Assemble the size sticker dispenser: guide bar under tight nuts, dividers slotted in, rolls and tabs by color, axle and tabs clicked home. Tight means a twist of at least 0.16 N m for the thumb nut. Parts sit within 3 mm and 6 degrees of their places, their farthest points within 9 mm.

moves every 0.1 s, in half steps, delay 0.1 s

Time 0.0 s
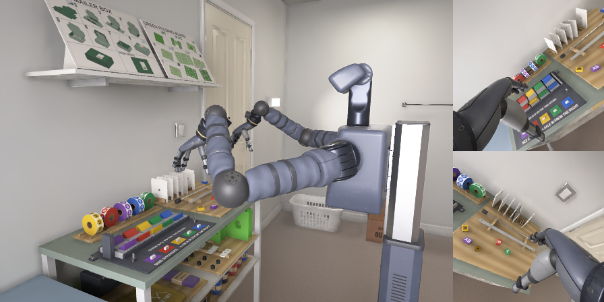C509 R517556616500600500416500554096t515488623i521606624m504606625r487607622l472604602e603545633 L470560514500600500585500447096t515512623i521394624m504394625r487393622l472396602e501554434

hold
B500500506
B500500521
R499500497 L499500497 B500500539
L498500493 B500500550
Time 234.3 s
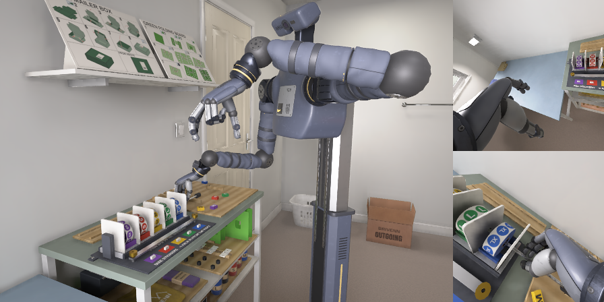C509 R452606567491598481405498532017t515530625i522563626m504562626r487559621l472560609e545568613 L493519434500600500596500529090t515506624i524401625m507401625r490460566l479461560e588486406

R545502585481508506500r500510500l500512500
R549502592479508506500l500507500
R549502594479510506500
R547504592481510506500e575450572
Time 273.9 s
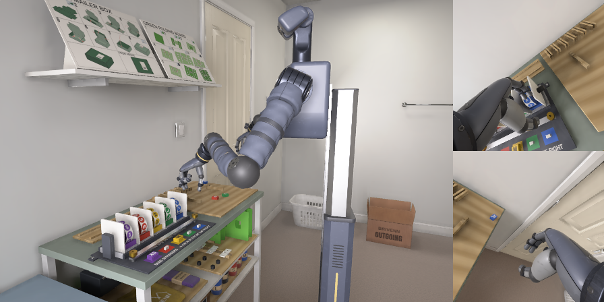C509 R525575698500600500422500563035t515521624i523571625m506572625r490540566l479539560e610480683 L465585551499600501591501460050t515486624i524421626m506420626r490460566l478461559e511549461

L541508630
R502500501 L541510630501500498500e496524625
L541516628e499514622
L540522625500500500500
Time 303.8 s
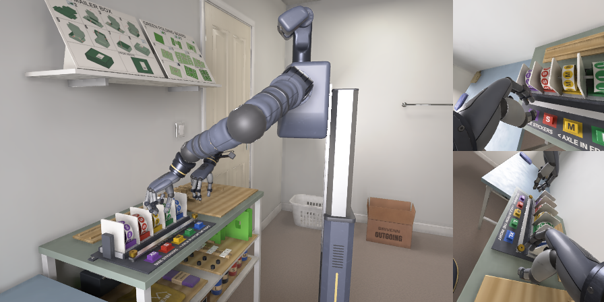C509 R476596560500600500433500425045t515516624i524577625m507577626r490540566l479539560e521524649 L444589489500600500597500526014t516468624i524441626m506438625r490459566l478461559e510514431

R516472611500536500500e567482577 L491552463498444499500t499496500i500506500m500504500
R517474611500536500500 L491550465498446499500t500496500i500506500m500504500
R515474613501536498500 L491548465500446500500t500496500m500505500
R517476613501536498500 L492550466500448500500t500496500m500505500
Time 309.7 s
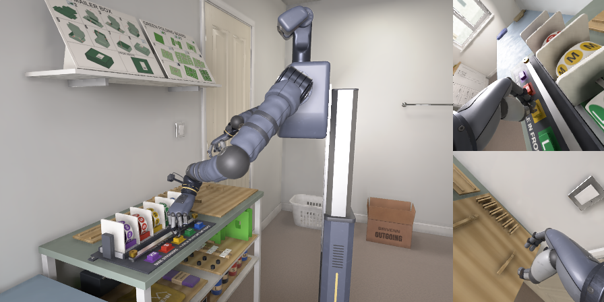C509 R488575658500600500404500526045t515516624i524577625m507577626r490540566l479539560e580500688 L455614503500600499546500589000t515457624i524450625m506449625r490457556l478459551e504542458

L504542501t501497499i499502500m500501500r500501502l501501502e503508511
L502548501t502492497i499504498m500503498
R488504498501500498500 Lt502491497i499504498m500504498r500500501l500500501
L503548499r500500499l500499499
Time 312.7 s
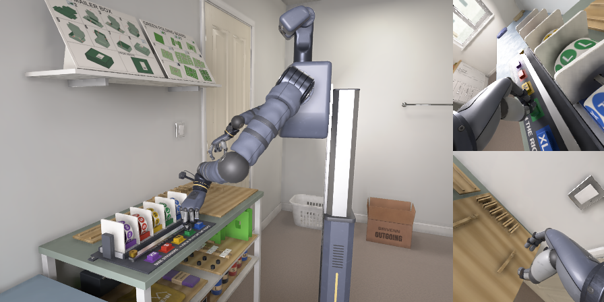C509 R489575658500600500404500526045t515516624i524577625m507577626r490540566l479539560e579500688 L463615518499600499545501589000t515456624i524450625m506449625r490457556l478458552e503548469

L519474532i498505498e492500518
L527488545e493506534
L528498554
L523504552
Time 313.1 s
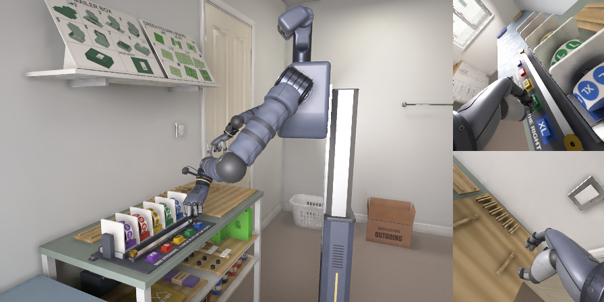C509 R489575658500600500404500526045t515516624i524577625m507577626r490540566l479539560e579500688 L467611525500600500546500589000t515456624i524450625m506449625r490457556l478458551e502549473

L517516537
L512528521
L508538509t501495498i499503499m500503499r499499499
L503540503t501499499i500501499m500501499r500500501l501500501
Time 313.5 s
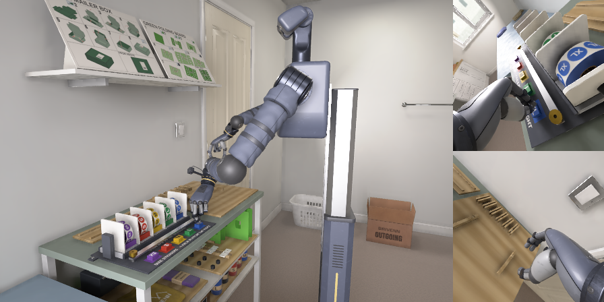C509 R488575658501600500404501526045t515516624i524577625m507577626r490540566l479539560e579500688 L471614533500600499546500589000t515456624i523450625m506449625r490457556l478458551e503552481

L504542501t502495498i499503499m500503499r500501502l501501502
L502548501t502491497i499505498m499504498
L502548501r499500500l501500500
Ll500499499
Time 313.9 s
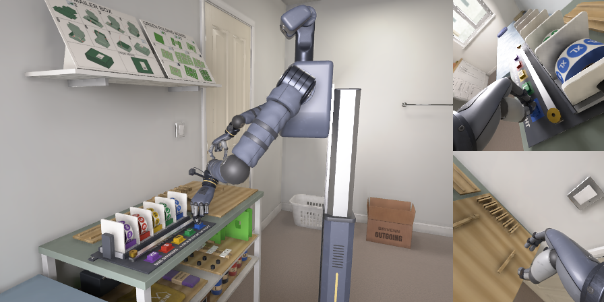C509 R490574657500600500403500526045t515516624i524577625m507577626r490540566l479539560e579500688 L471615534498600499545502589000t514457623i523451625m506450624r490457557l479459552e504553482

Lr500499498
hold
L502546501
L502530501
L502510501e497498497
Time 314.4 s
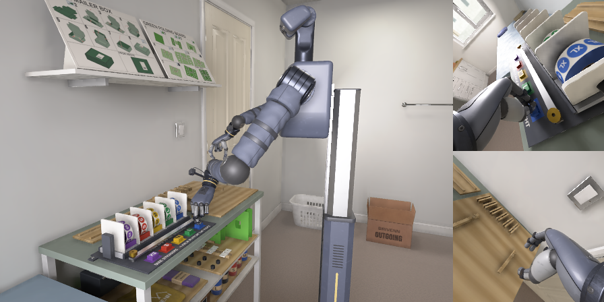C509 R490575657500600500404500526045t515516624i524577625m507577626r490540566l479539560e579500688 L471615534498600499545502589000t514457623i523451625m505450624r490457556l478458551e504553481

L501480503e490490492
L501450503e463466490
L502438501e441442488
L503450497e441440493
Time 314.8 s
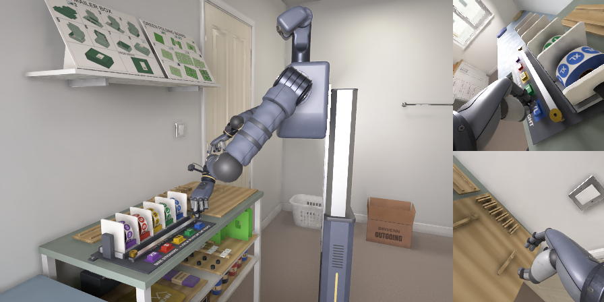C509 R488575658501600500404501526045t515516624i524577625m507577626r490540566l479539560e579500688 L471608534500600500546500589000t515456623i524451625m505450624r490457556l478458551e500550480

L501472498e465460497
L497490497e485482499
L498498499
Lt501495498i499503499m501503499r500500499l500500499
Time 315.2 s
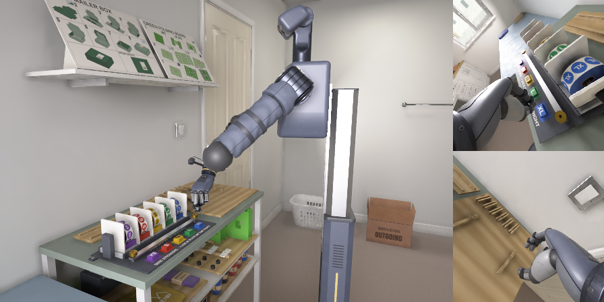C509 R488575658500600500404501526045t515516624i524577625m507577626r490540566l479539560e579500688 L471603534500600499546500589000t515456623i524451625m505450624r490457556l478458551e492541479

Lt501499500i499501500m501501500r500500501l501500500
Lr500501502l501501502
Lr500501503l501501503
Li500502499r500501503
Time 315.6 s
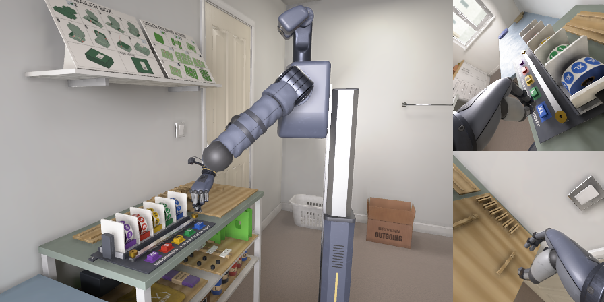C509 R488575658500600500404501526045t515516624i524577625m507577626r490540566l479539560e579500688 L472603534500600499546500589000t515458624i524450626m506449625r490457557l479459552e492541479

Lt500498499i500501499l500501502
Lr500501502l500501502
Lr500501502
hold
hold
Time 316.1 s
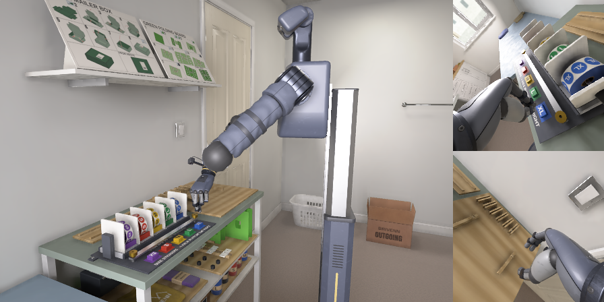C509 R488575658500600500404501526045t515516624i524577625m507577626r490540566l479539560e579500688 L471603534500600499546500589000t514459624i523452625m506450625r490459561l478460555e492541479

L496492505500510500500
L492484512500520500500r500500499
L484472522500534500500
L480464529500544500500
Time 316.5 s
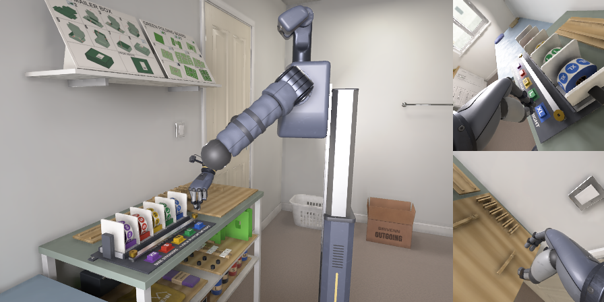C509 R488575658501600500404501526045t515516624i524577625m507577626r490540566l479539560e579500688 L470601536500600499555500584000t514459624i523452625m506450625r490459561l478460555e491540479

L477458532500552500500e470460496
L476460534500554500500i501498500e471456492
L476460534500556500500e473456491
L475462536502556501500e479458489
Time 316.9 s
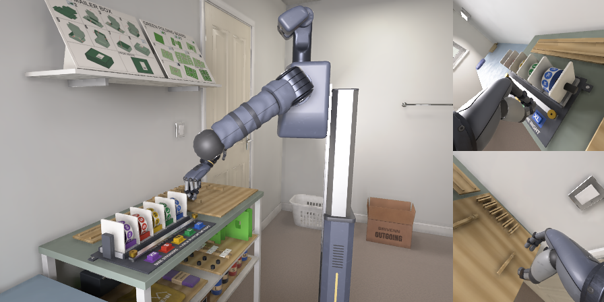C509 R488575658500600500404501526045t515516624i524577625m507577626r490540566l479539560e579500688 L465592543500600499582500557000t514459624i524452625m506450625r490459561l478460555e485532479

L473464535502556501500t500498498e482460485
L474466533500556500500e484460484
L476470534500556500500e484460484
L476474534501554498500t500497499
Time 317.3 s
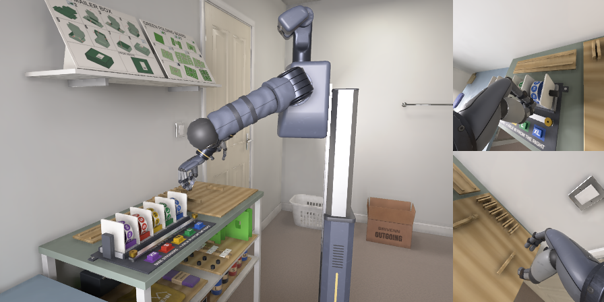C509 R488575658500600500404501526045t515516624i524577625m507577626r490540566l479539560e579500688 L460584551500600499598500518000t514460623i524452625m506450625r490459561l478460555e481523476

L475480536501554498500
L473486535502556501500
L477500532502554501500
L477514530502550501500e496482494
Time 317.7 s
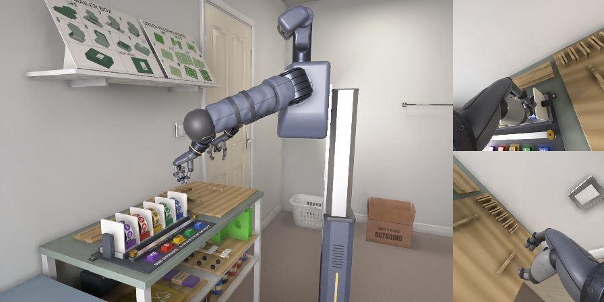C509 R488575658500600500404501526045t515516624i524577625m507577626r490540566l479539560e579500688 L454581558500600500597500477000t514460623i524452625m506450625r490459561l478460555e479517473

L484530522500536500500
L489538513500522500500
L498534506
L499520502502504501500
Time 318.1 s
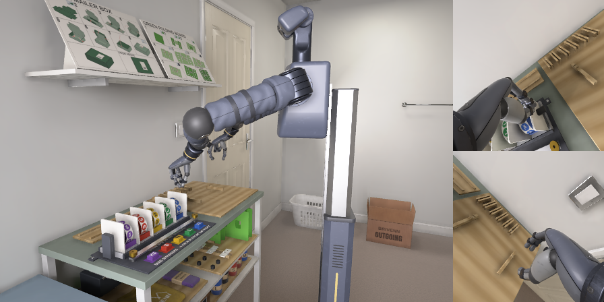C509 R488575658501600500404501526045t515516624i524577625m507577626r490540566l479539560e579500688 L451587562500600499589500455000t514460623i524452625m506450625r490459561l478460555e478515473

L501524498
L498534493
L496528492
L495512490
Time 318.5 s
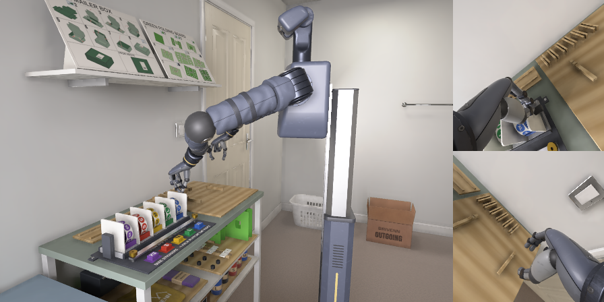C509 R488575658500600500404501526045t515516624i524577625m507577626r490540566l479539560e579500688 L451593562500600500589500454000t514460623i524452625m506450625r490459561l478460555e479518474

L495502490
L496498492
L497498495
L497500495
